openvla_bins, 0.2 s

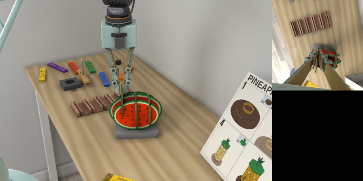R -53 -13 1314, 2 90 44, 100 -4 3, 13. Base. Camera 737, -2 -89 -45

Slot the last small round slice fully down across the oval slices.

127 124 143 128 128 128 19 128 128 128
